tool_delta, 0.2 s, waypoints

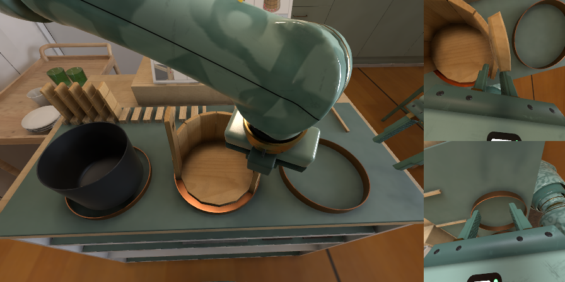R 385 309 219, -33 94 -1, 4 0 -100, 60. L 91 281 175, 14 96 22, 91 -4 -42, 24. Base. Camera 412, 0 78 62, 100 0 0

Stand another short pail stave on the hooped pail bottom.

R500499499 L509501467501500500500 B500500500
